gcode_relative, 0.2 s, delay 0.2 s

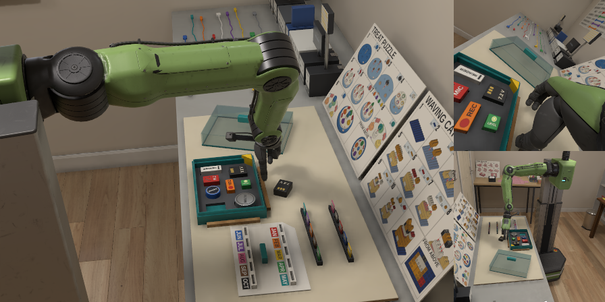R 357 -572 888, 0 -3 -100, 93 -37 1, 57, tips 15 11 125, 24 83 125, 7 83 126, -10 40 66. Base. Camera -866 -224 1789, 82 -17 -55, -23 -97 -5

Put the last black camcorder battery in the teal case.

G91 G1 X-14.2 Y-11.8 Z-5.8 A0.7 B0.0 C-5.6 S57.8
